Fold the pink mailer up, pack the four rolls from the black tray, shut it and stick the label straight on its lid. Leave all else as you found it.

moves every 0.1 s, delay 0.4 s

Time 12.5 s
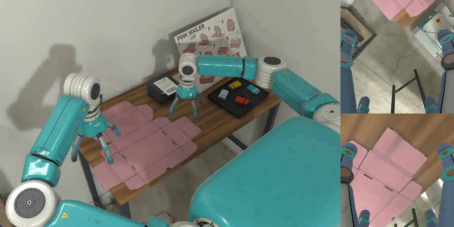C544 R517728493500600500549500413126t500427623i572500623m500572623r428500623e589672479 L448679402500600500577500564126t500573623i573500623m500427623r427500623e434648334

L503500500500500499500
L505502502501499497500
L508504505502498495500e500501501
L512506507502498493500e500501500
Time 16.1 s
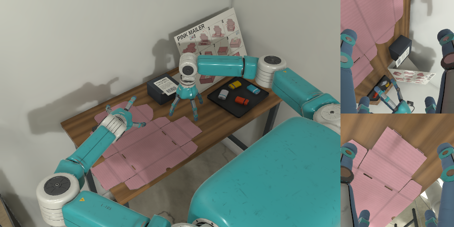C544 R518728493500600500549500413126t500427623i572500623m500572623r428500623e589671479 L458710462505559581411466530126t500573623i573500623m500427623r427500623e438666350

L484511477479502505500e505505509
L488509476480503502500e504504506
L491508477481504500500e504503506
L494506478482504499500e505504507
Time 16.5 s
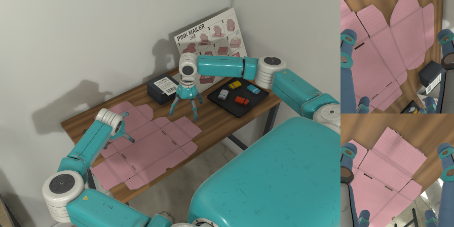C544 R517728493500600500549500413126t500427623i572500623m500572623r428500623e589672479 L448721454493583555415466541126t500573623i573500623m500427623r427500623e440668354

L497503480485504498500e504504506
L499501482487504498500e503502503
L500501484489504497500e503503504
L501499487491504497500e503503505
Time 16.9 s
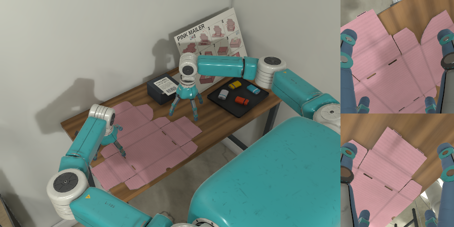C544 R518728493500600500549500413126t500427623i572500623m500572623r428500623e589672479 L442727444492596528419477554126t500573623i573500623m500427623r427500623e442670356

L501499489492503498500
L501499492494502498500
L501498495
hold
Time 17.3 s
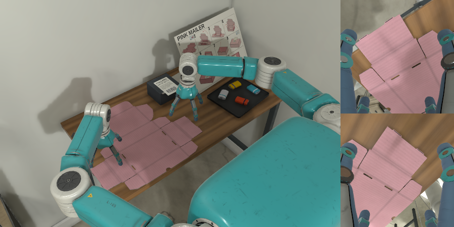C544 R518728493500600500549500413126t500427623i572500623m500572623r428500623e589672479 L442728435497600509422492562126t500573623i573500623m500427623r427500623e443671358

L501499498500500500500
L501499499
hold
hold
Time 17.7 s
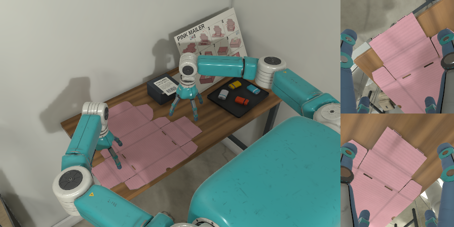C544 R518728493500600500549500413126t500427623i572500623m500572623r428500623e589672479 L442728432500600500424500565126t500573623i573500623m500427623r427500623e444672359

hold
hold
L501497499
hold
